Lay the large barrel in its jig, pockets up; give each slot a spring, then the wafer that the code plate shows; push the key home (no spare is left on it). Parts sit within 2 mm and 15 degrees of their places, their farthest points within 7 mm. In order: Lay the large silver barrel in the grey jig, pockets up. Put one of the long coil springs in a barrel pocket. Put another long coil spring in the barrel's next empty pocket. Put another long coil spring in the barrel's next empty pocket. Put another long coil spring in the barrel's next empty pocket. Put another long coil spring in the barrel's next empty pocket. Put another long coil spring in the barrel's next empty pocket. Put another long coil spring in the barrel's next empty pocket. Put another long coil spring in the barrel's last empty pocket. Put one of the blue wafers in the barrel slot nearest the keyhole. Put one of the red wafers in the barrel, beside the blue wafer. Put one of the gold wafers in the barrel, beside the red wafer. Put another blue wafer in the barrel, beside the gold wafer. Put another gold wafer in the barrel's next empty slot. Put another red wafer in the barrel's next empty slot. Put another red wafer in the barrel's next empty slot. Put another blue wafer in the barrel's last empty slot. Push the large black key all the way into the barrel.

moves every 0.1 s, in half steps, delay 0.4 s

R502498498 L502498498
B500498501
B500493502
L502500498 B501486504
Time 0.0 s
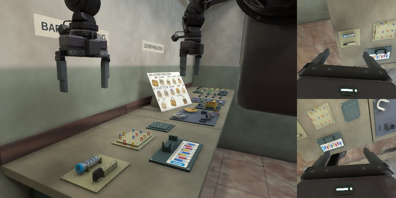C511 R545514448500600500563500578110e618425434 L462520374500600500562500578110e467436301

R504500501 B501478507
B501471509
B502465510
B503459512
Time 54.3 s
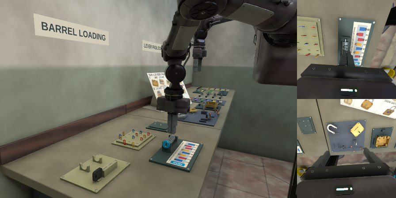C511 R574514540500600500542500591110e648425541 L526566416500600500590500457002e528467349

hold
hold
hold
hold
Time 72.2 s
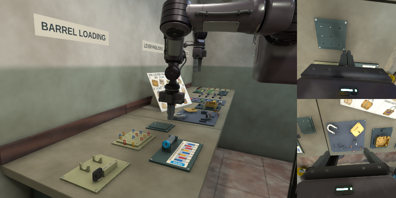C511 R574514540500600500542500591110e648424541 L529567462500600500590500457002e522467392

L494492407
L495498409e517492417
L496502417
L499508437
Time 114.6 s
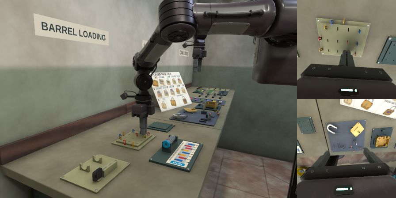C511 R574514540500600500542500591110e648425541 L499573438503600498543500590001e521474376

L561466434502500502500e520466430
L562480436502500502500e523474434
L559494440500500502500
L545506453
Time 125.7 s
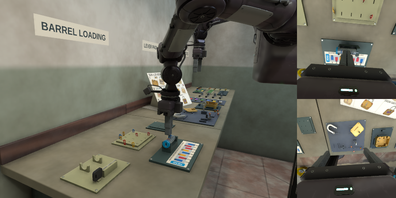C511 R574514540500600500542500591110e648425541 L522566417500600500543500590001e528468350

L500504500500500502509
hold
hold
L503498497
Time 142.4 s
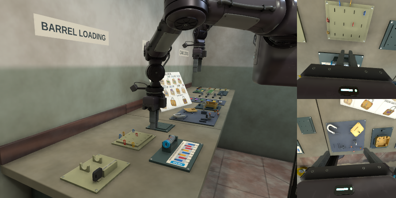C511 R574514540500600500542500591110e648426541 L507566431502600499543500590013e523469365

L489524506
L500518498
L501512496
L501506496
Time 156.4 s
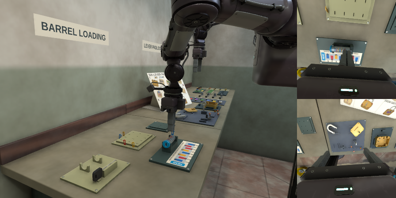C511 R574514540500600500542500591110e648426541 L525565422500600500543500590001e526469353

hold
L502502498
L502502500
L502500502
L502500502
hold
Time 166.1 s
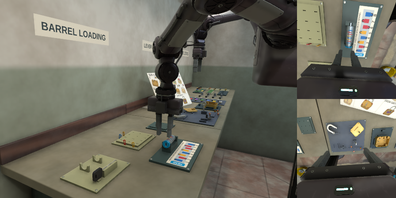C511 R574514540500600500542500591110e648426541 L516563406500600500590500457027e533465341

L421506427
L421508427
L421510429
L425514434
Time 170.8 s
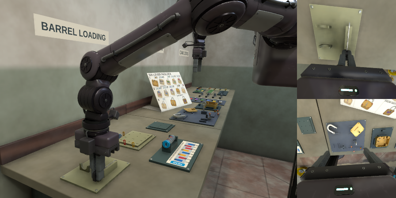C511 R574514540500600500542500591110e648426541 L471579366500600500590500457006e532474341

L554468525
L575480535
L585490541
L585498545
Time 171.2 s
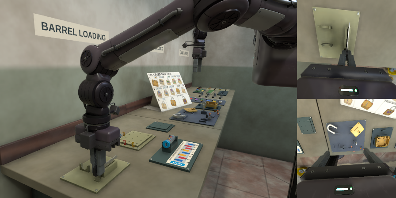C511 R574514539500600500542500591110e648426541 L472575366500600500590500457006e534472339

L585506545
L583512544
L573514537
L560516532e497500507
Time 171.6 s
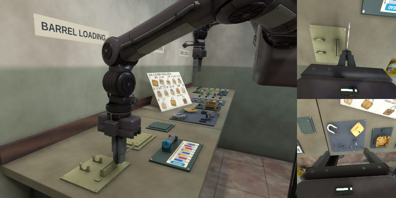C511 R574514539500600500542500591110e648426541 L489570375499600500590501457006e541471330

L540514524
L522510516
L512506508
hold
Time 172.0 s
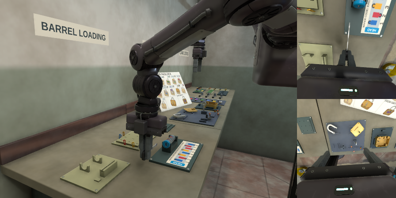C511 R574514540500600500542500591110e648426541 L505573384500600500590500457006e543472328

hold
hold
hold
hold
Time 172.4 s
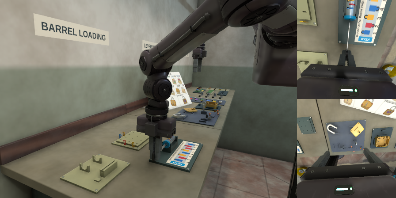C511 R574514540500600500542500591110e648426541 L510575387500600500590500457006e542473329

L500498498
hold
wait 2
L505500503
L506500507
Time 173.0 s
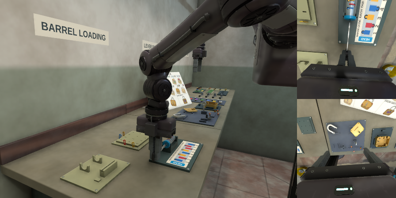C511 R574514540500600500542500591110e648426541 L509575387500600500590500457006e542473329

L506498507
L505498505
L505498505
L505498505
L505498505
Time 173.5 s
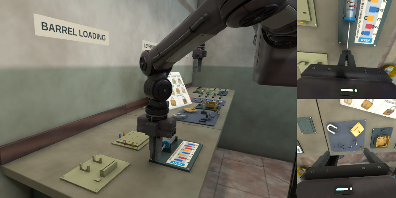C511 R574514540500600500542500591110e648426541 L510575388500600500590500457006e542473329

L506498507
hold
L506498507
hold
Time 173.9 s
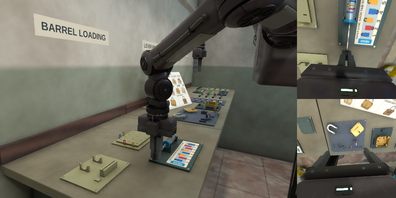C511 R574514539500600500542500591110e648426541 L510575388500600500590500457006e541473330

hold
L506498511
L509498512
L509498512
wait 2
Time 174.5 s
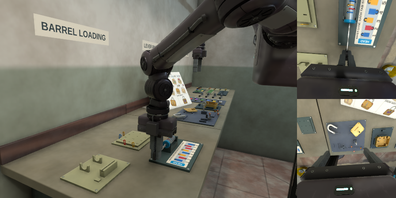C511 R574514539500600500542500591110e648426541 L510575388500600500590500457006e541473330

L509498514
L510498518
L511498522
L514498526
L517498531
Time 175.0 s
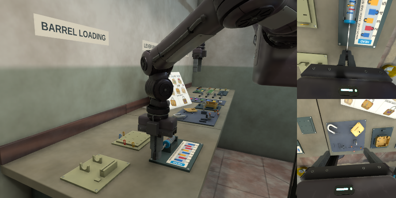C511 R574514539500600500542500591110e648426541 L511575389500600500590500457006e541473330

L520498537
L521498539
L521498542
L521498540
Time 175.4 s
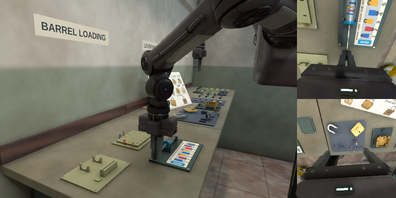C511 R574514539500600500542500591110e648426541 L511575389499600499590500457006e540473331

L521498539
L521498539
L521498539
L521498540
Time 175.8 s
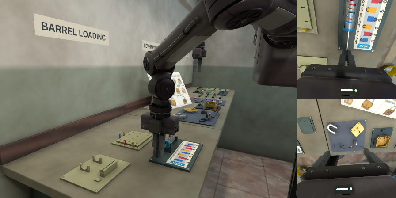C511 R574514539500600500542500591110e648426541 L513575393499600498591500457006e537473334

L521498540
L521498540e483496524
L521498540
L521498540
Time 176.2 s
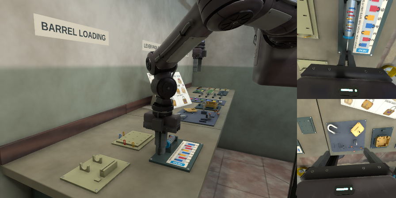C511 R574514539500600500542500591110e648426541 L514575397499600498591500458006e536473336

L524498546
L521498540
L518498535
hold
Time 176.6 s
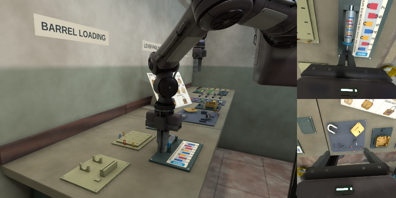C511 R574514539500600500542500591110e648426541 L516575400500600499591500458006e534472339

hold
hold
hold
L506498511
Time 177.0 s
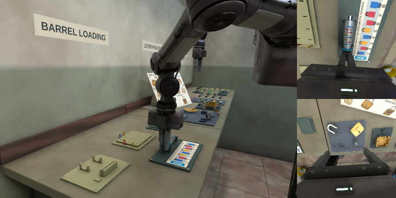C511 R574514539500600500542500591110e648426541 L518575404499600499590500457006e532473341

L505498503504500499522
L502498502
hold
hold
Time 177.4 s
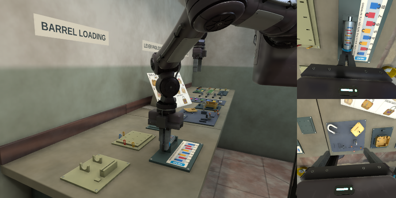C511 R574514539500600500542500591110e648426541 L518575404499600499590500457006e532473341

hold
hold
L502498500500500500516
L502490500
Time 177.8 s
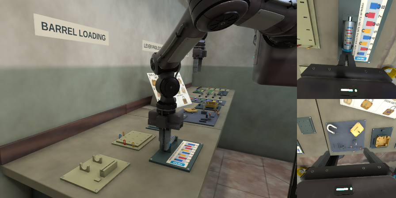C511 R574514540500600500542500591110e648426541 L518575404500600500590500457008e533473340

L502478498
L501460496
L499446494
L498436490
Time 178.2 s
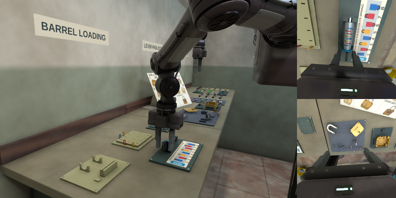C511 R574514540500600500542500591110e648426541 L518575405500600500590500457044e533473340

L495436487
L495450487e509478492
L498468490e504478499
L501484496e500488502
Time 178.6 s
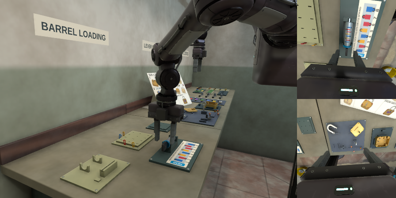C511 R574514540500600500542500591110e648426541 L518565404500600500590500457044e536469336

L502492498e499490504
hold
hold
hold
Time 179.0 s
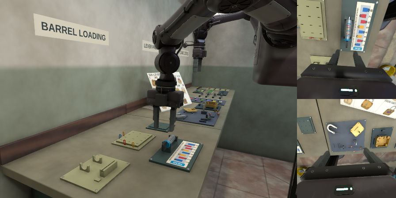C511 R574514540500600500542500591110e648426541 L517556401500600500590500457044e538466334

hold
hold
hold
hold
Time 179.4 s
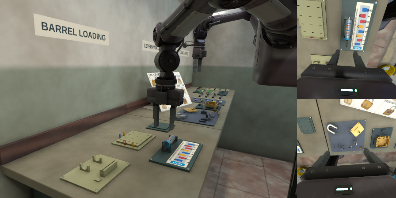C511 R574514540500600500542500591110e648426541 L517555401500600500590500457044e538465334

hold
hold
hold
hold
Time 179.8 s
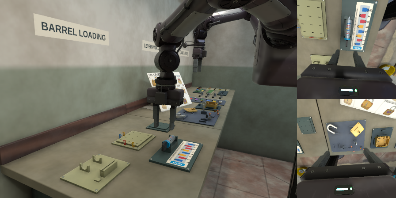C511 R574514540500600500542500591110e648426541 L517555401500600500590500457044e538465334

hold
hold
hold
hold
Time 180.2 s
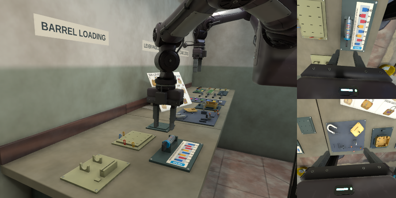C511 R574514540500600500542500591110e648426541 L517555401500600500590500457044e538465334

done
